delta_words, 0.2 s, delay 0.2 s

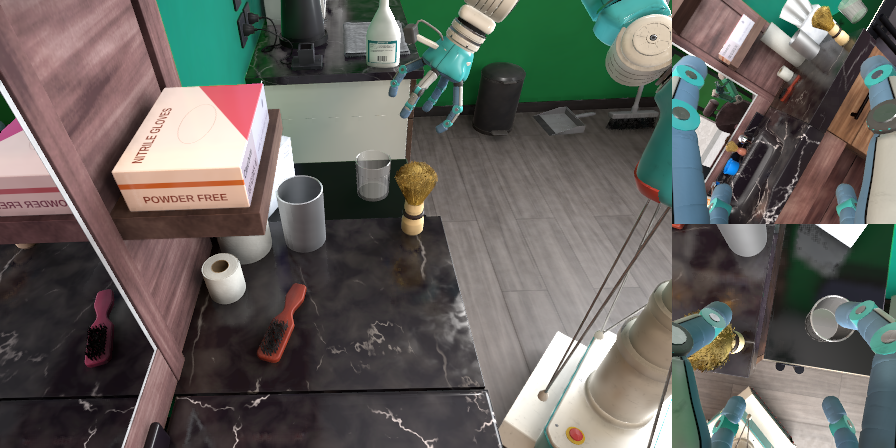R 128 395 730, -49 87 -7, 49 34 80, 95, tips 0 -55 123, 54 0 123, 0 54 123, -54 0 123. L 548 373 260, -89 12 43, 45 13 89, 126, tips 0 73 123, 73 0 123, 0 -73 123, -73 0 123. Camera 605, -3 68 74, 100 5 0

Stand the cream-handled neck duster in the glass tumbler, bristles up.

R right 15 down 13 near 77 tipnear 1 ccw 7 tipleft 1 open 1t500500500i501500500m500501500r499500500 L right 0
